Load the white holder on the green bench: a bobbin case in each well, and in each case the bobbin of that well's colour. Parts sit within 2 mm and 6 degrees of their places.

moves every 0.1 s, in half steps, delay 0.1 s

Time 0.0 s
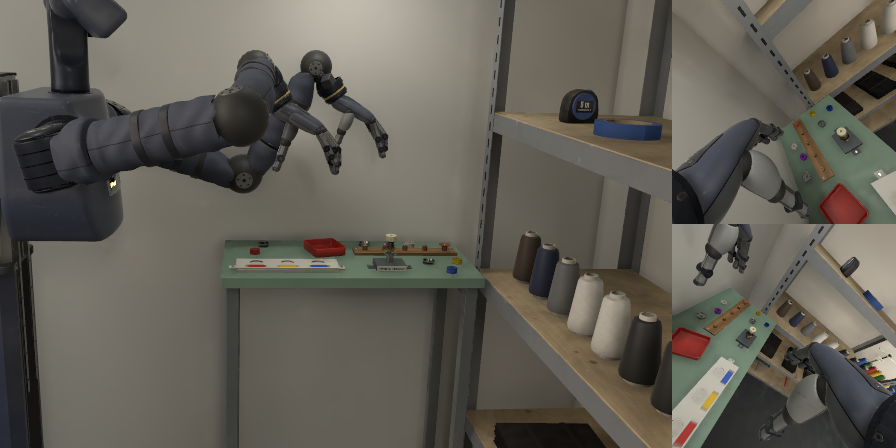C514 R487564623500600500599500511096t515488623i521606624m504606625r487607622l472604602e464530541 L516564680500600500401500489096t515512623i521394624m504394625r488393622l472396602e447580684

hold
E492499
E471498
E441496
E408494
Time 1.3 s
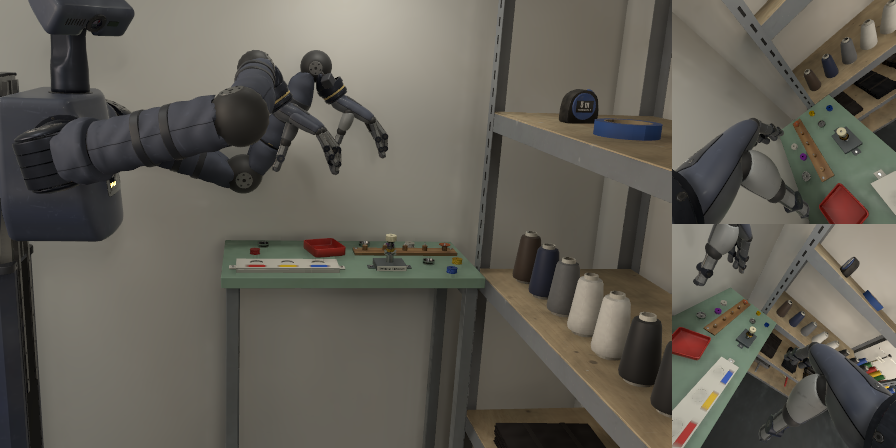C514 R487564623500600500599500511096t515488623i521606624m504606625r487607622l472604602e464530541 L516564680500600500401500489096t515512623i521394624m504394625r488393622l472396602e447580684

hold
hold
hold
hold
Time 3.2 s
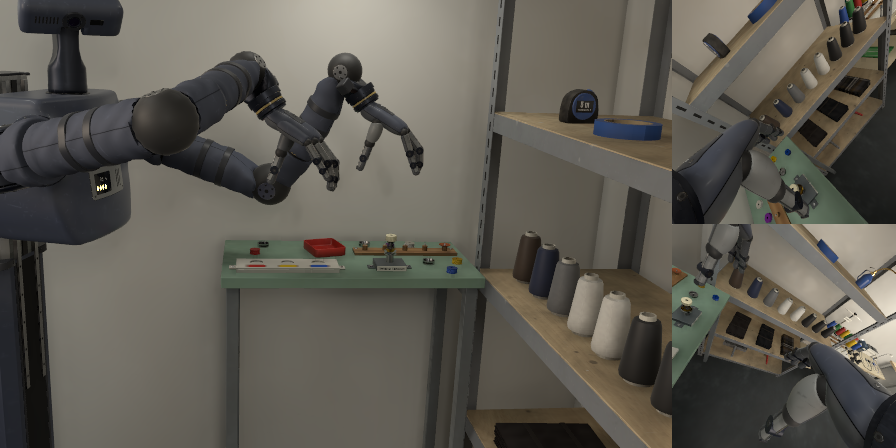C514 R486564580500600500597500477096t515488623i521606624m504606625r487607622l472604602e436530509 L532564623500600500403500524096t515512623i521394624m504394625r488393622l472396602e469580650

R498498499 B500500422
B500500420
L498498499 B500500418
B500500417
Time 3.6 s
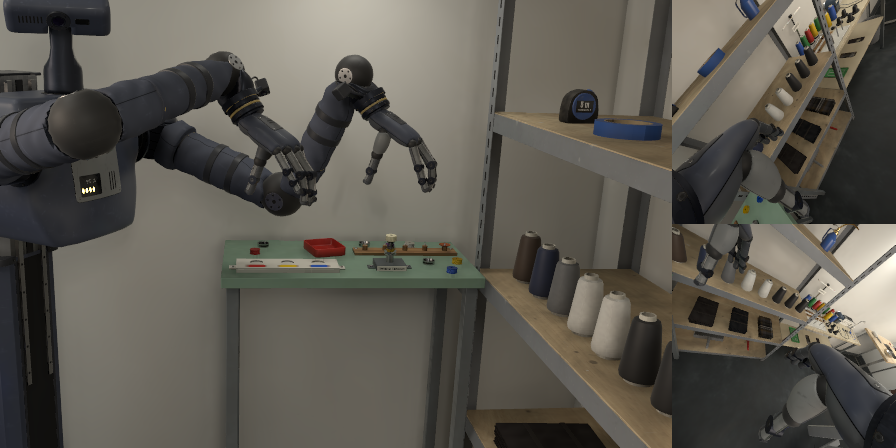C514 R476564550500600500589500454096t515488623i521606624m504606625r487607622l472604602e411530494 L531564582500600500411500546096t515512623i521394624m504394625r488393622l472396602e476580623

B500500416
L498500500 B500500416
B500500417
B500500420
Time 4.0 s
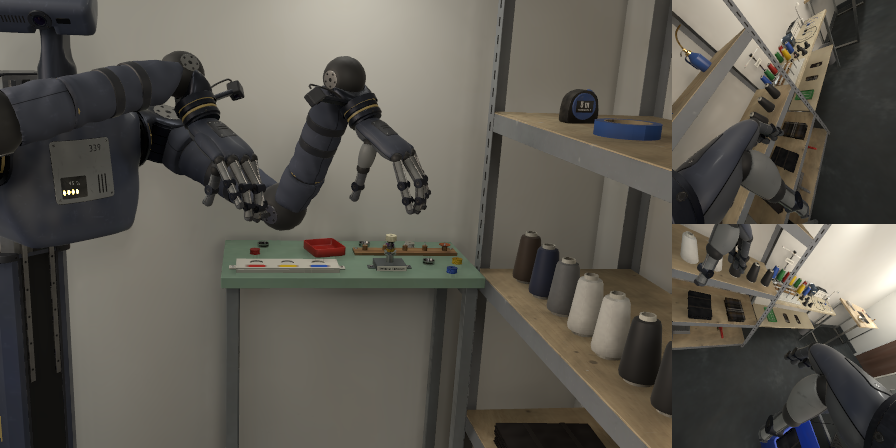C514 R458564523500600500575500434096t515488623i521606624m504606625r487607622l472604602e381530486 L519564540500600500426499567096t515512623i521394624m504394625r488393622l472396602e477580594

B500500422
B500500425
B500500429
B500500434
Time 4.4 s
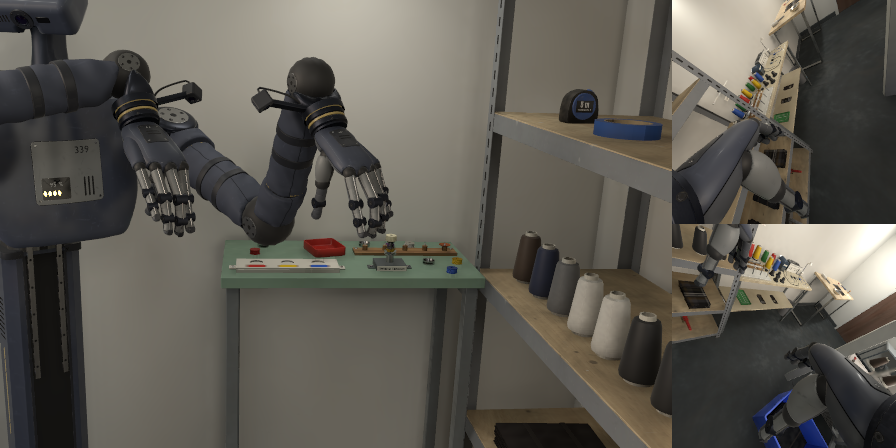C514 R437564503500600500558500418096t515488623i521606624m504606625r487607622l472604602e353530484 L500564506500600500443500582096t515512623i521394624m504394625r488393622l472396602e471580568

B500500439
R501500502 L503500503 B500500445
B500500451
B500500458
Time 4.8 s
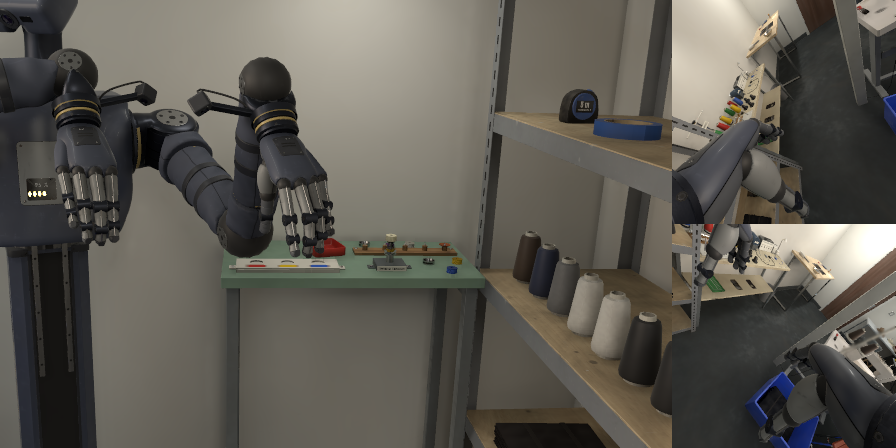C514 R419564492500600500543500410096t515488623i521606624m504606625r487607622l472604602e333530487 L481564484500600500457500591096t515512623i521394624m504394625r488393622l472396602e463580550

B500500465
R501500502 L501498502 B500500472
B500500479
R504500503 B500500487
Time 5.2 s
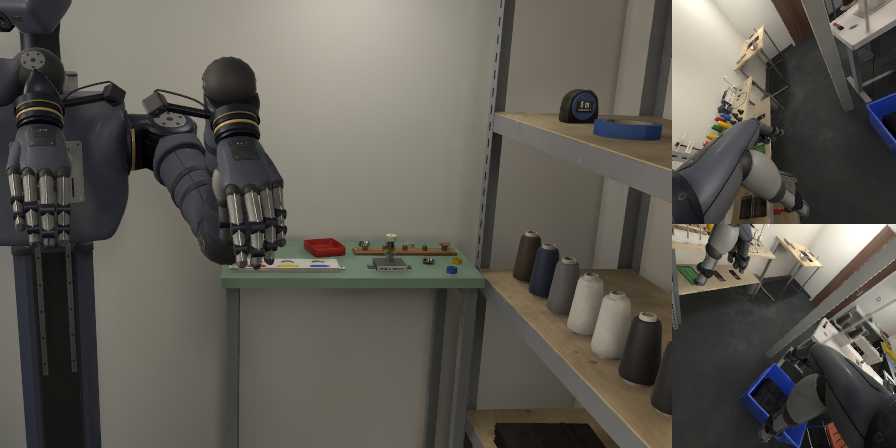C514 R408564487500600500534500406096t515488623i521606624m504606625r487607622l472604602e322530490 L469564473500600500466500594096t515512623i521394624m504394625r488393622l472396602e458580541

L504500503
hold
hold
hold
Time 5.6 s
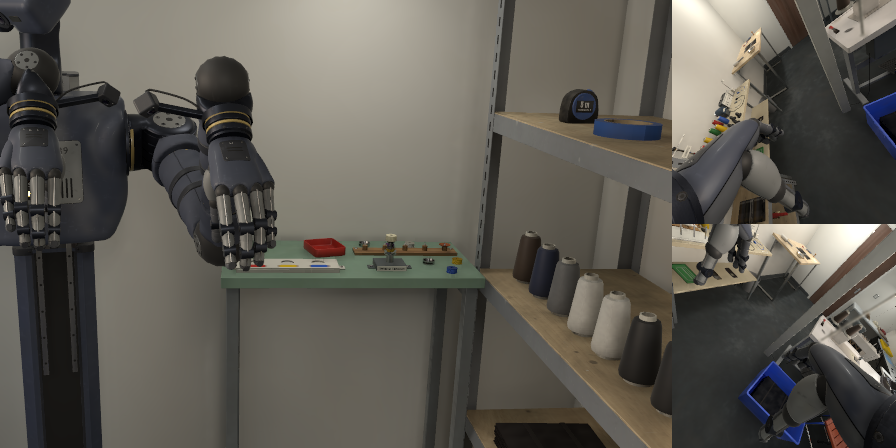C514 R408564487500600500534500406096t515488623i521606624m504606625r487607622l472604602e322530491 L469564473500600500467500594096t515512623i521394624m504394625r488393622l472396602e458580540

hold
E501500
E513501
E536503
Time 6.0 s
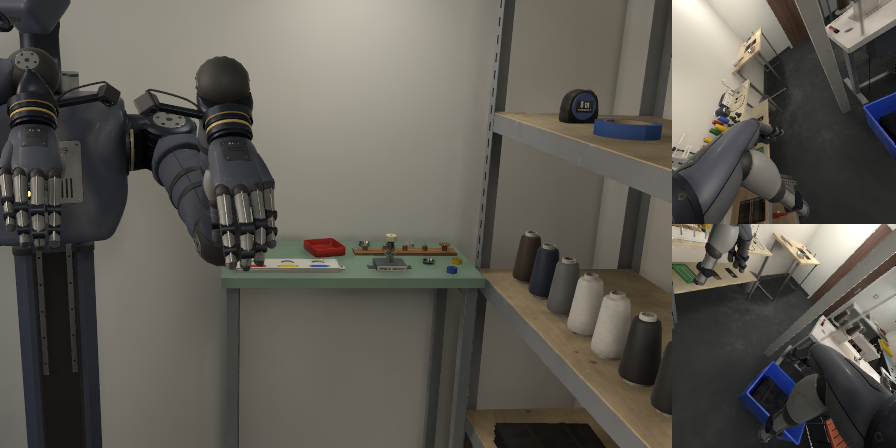C514 R408564487500600500534500406096t515488623i521606624m504606625r487607622l472604602e322530491 L469564473500600500467500594096t515512623i521394624m504394625r488393622l472396602e458580540

E566505
E596507
E622509
E643511
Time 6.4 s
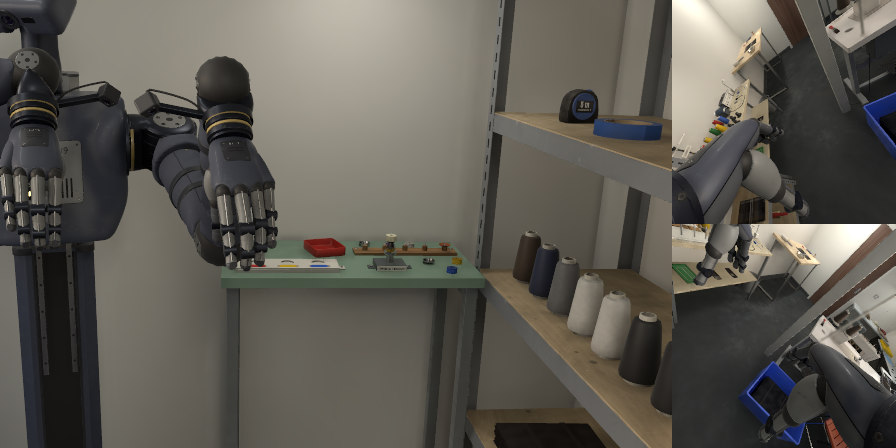C514 R408564487500600500534500406096t515488623i521606624m504606625r487607622l472604602e322530491 L469564473500600500467500594096t515512623i521394624m504394625r488393622l472396602e458580540

E657512
E664513
E662513
E651512
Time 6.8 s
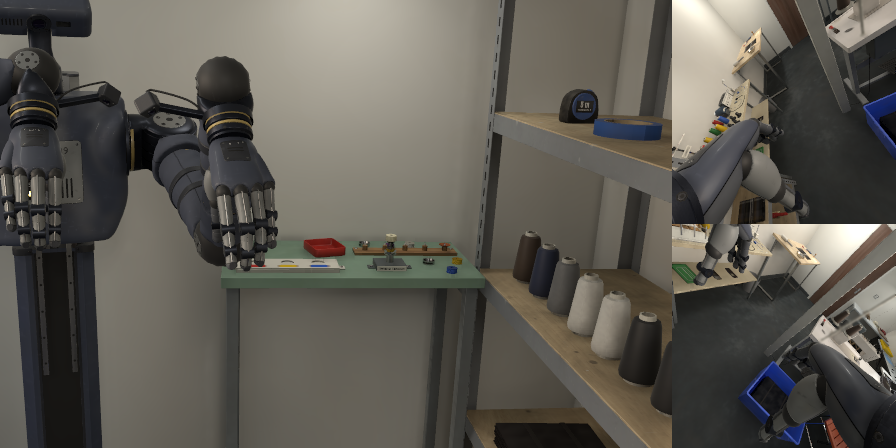C514 R408564487500600500534500406096t515488623i521606624m504606625r487607622l472604602e322530491 L469564473500600500467500594096t515512623i521394624m504394625r488393622l472396602e458580540

E633511
E609509
E579506
E546503
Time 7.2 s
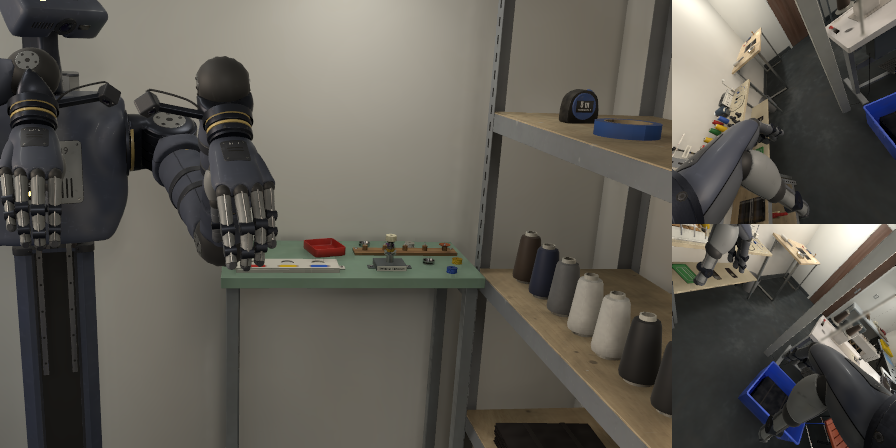C514 R408564487500600500534500406096t515488623i521606624m504606625r487607622l472604602e322530491 L469564473500600500467500594096t515512623i521394624m504394625r488393622l472396602e458580540

hold
hold
hold
hold
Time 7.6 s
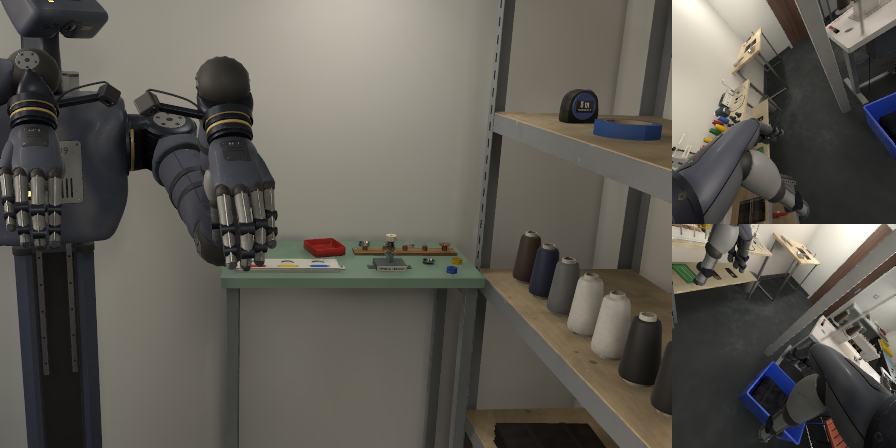C514 R408564487500600500534500406096t515488623i521606624m504606625r487607622l472604602e322530491 L469564473500600500467500594096t515512623i521394624m504394625r488393622l472396602e458580540

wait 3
B506500506
B515500516
B526501529
R508504494 L508506494 B536501540
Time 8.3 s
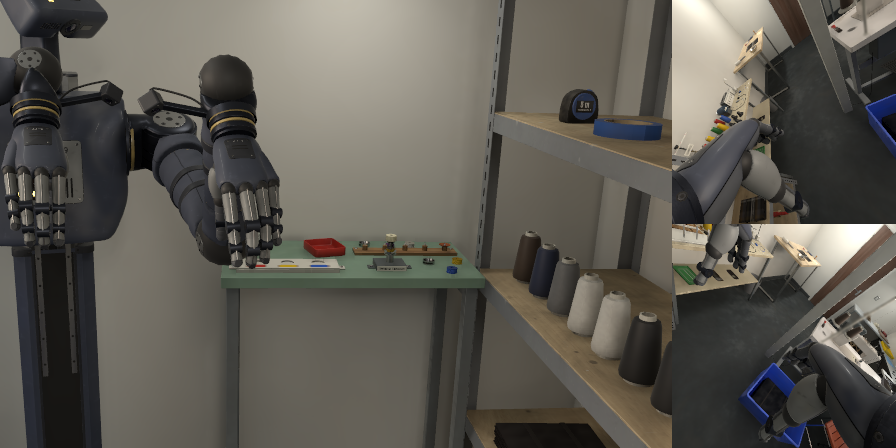C514 R414563485500600500538500408096t515488623i521606624m504606625r487607622l472604602e329530484 L476563473500600500462500593096t515512623i521394624m504394625r488393622l472396602e463580539

B546502548
B553503556
L503502501 B559503563
B562504566
